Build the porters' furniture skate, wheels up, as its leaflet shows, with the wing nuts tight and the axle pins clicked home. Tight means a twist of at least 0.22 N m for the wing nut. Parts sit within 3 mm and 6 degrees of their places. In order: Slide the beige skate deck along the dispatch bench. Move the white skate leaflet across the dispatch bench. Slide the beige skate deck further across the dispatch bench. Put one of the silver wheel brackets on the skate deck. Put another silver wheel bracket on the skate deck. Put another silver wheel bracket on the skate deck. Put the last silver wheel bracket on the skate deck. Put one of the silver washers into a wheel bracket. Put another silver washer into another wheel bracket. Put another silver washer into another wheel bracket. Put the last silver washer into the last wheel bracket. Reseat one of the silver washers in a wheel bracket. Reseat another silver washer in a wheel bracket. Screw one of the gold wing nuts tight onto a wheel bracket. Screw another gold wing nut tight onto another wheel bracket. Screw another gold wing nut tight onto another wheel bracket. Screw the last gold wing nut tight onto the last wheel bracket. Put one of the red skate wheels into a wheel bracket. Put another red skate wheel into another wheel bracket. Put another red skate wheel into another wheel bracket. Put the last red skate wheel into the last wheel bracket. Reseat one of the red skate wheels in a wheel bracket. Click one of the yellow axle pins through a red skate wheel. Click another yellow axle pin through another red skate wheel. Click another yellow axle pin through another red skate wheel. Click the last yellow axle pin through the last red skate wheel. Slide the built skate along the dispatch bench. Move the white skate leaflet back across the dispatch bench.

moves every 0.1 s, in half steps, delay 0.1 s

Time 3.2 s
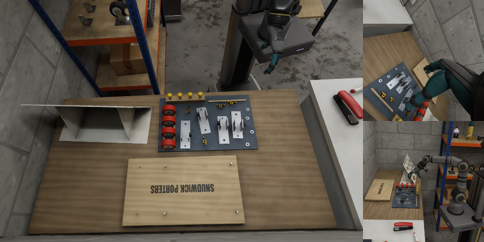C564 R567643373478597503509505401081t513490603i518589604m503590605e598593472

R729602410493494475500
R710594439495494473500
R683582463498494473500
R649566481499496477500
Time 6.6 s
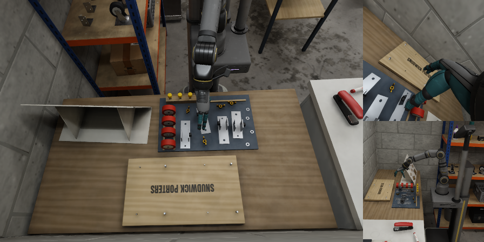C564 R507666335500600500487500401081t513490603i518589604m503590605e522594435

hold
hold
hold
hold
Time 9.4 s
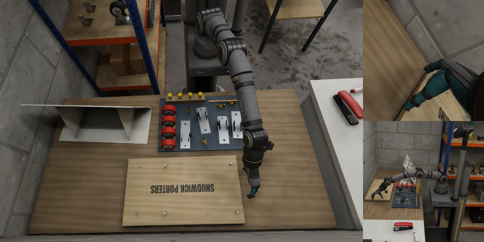C564 R552708285490599500512501401081t513490603i518589604m503590605e535641385

R497550501
R495554502
R481544501
R466528500498500499500
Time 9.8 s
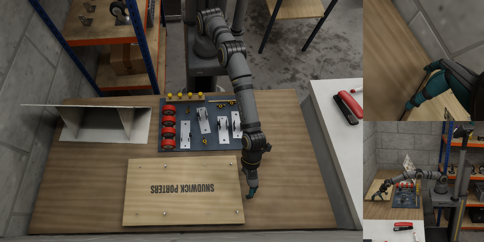C564 R551715285490599500512501401081t513490603i518589604m503590605e535645385

R444514500
R428506499
R417502499
R402502498t494500500m498499500
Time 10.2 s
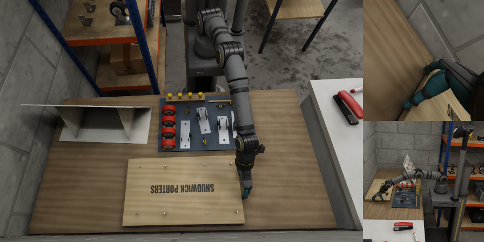C564 R547718285491600499512500401081t518490604i518589604m507590605e533644384

R393502498t490499499
R397502498t489499499m495499500
R398502496t488499499m494499500
R398502496t487500499m494499501
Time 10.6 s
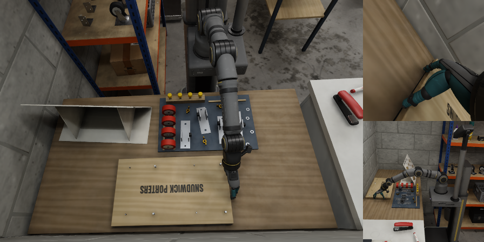C564 R534718285491600500512501401081t519489603i518589604m508590605e526642384

R398502496t487500499m494499501
R399502499t487500499m494499501
R399502499t487500499m493498500
R403500499m493498500
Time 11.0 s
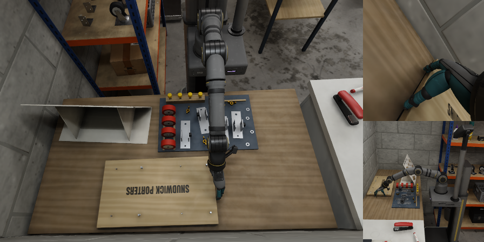C564 R521718285491600499512500401081t515489603i518589604m506590605e518641384

R424500499t488500499
hold
R482496500
R506490501t492501499m496497501
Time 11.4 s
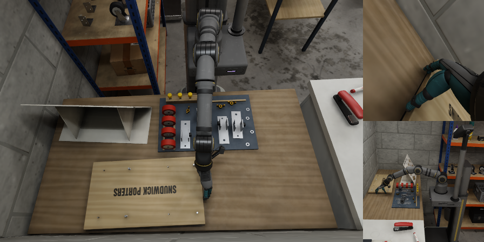C564 R510718285491600499512500401081t510489603i518589604m502590605e512643384

R515472501t493501499m497497501
R520450501t495500499
R515428501t498500499m498499500
R511420501t502499500m503501499
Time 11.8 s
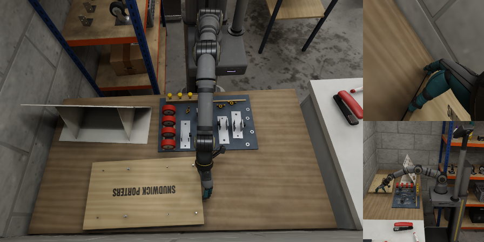C564 R512714285490600499511500401081t505490602i518589604m499588606e514639385

R506436501t506499501m504502499
R502460501t506500501m504502500
Rt505500501
hold
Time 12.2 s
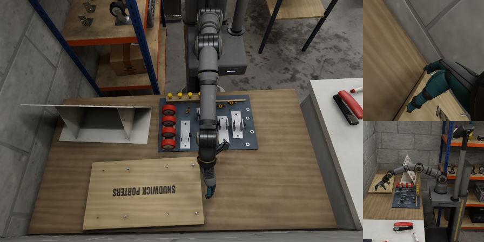C564 R513705285490600499512500401081t510490603i518589604m503590605e514635386

Rt502500500m501500500
hold
R498498499
R498488499e502490501
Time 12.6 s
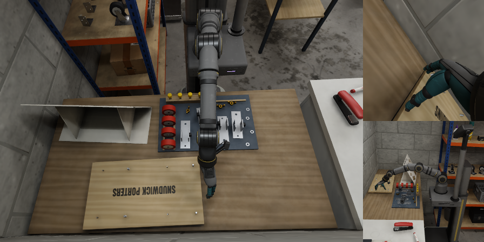C564 R513705285490600499512501401081t512489603i518589604m503590605e514635386

R500474500e502474501
R499458502e502458501
R499452502e500452500
R499460502e500460500
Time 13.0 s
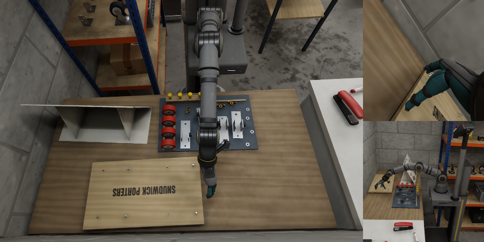C564 R513702285490600499512501401081t513489603i518589604m504590605e514632386

hold
hold
hold
hold
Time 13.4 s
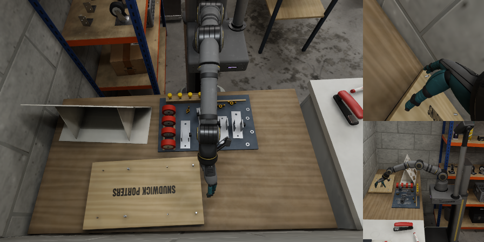C564 R513697285490600499512501401081t513489603i518589604m504590605e514627386

hold
hold
Ri501500500
Ri502500500m501500500
Rm502500500
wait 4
R483464507t500504501i500495501m500498500
R467426516499500502500t500509502i500490501m500492500
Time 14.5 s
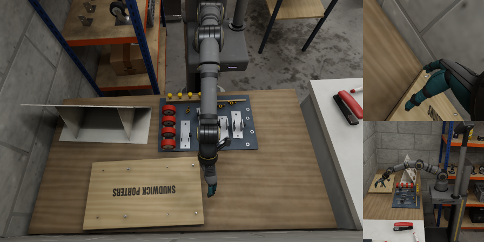C564 R513697285490600499512501401081t513490603i520589604m506590605e514627386

R448384527498500504500t500513501i500486501m500488500
R439360534i500488500m500489500
R431346536498500504500t500508500i500489500m500488500
R430340538498500504500i500496500m500489500
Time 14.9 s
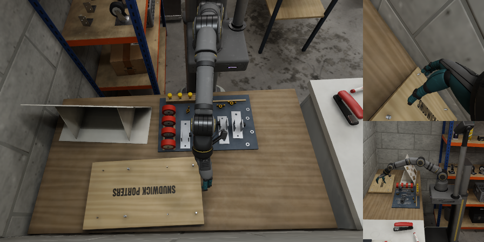C564 R507684288489599499512500401063t513501606i520574606m505579605e512619390

R428340539497498505500t499503498i500496500m500495500
R424342542t499500500i500499500
R412354547499498506500t500509500i500493499m500494499
R397370555497500505500t500502500i500499500m500498500
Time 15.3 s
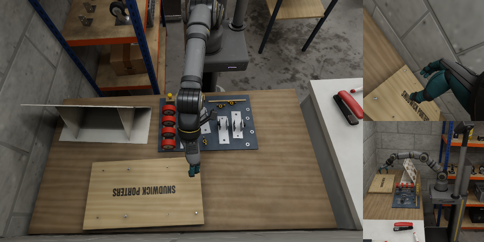C564 R495657294487599497512498401051t512506605i520568606m505570605e507607399

R378404565496500507500t500503500
R362436574495500509500
R350466580495498509500t500501500
R346484582495498509500
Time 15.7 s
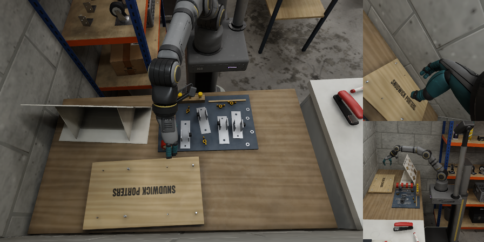C564 R477642304483598495513497401045t513510605i520567606m505568605e501602408

R344494583495498509500
R343498585495498509500
R341500584495498509500
R341500584495498509500
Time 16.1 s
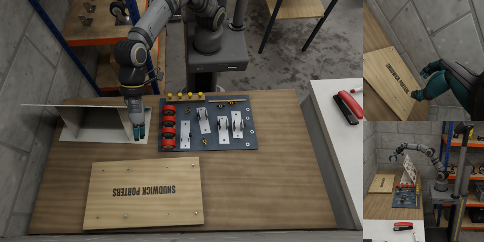C564 R453641316479597492514495401044t513511605i520567606m505568605e494600415

R341500584494498511500
R341500584494498511500
R341500584494498511500
R341500584494498511500
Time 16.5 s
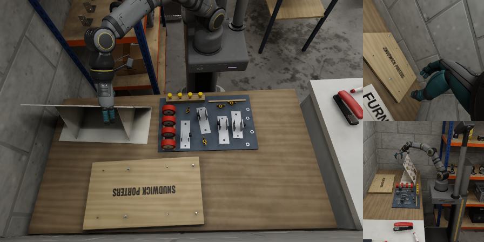C564 R432641327474596489515493401044t513511605i520567606m505568605e487602418

R341502584495500509500
R349506581495500509500
R381528564496500507500
R420550544
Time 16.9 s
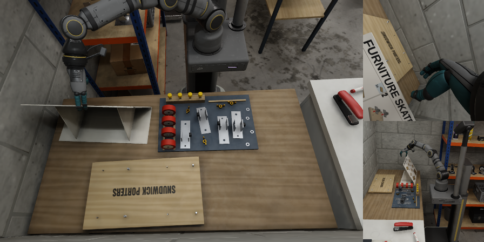C564 R408641340470594486517491402044t513511605i520567606m505568605e475611420

R458550523498500504500
hold
hold
hold
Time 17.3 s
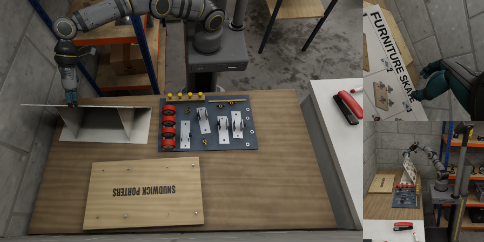C564 R398648346468594485517490402044t513511605i520567606m505568605e470616421

hold
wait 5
R496512495t500505500i500495500m500495500
R491526495
R488540494t500505500i500495500m500495500
